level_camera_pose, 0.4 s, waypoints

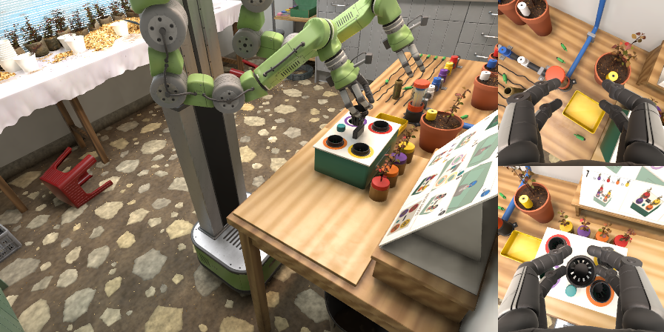R 298 477 827, 53 82 -23, -38 -1 -92, 21, tips 19 -20 145, 18 17 144, -18 30 146, -18 -30 146. L 518 455 1023, 53 84 -13, -23 0 -97, 61, tips 19 39 147, 18 -39 147, -18 -39 147, -18 39 147. Base. Camera 707, -7 63 77, 99 11 0
R575619457553582477462499408021t500500500i500500500m500500500r500500500 L629614506553584487477500403061t500500500i500500500m500500500r500500500 B500500500

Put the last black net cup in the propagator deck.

R580623478555582482469500405021t500500499i500499500m500487497r500513497 L629614506553584487477499403061t500499500r500501500
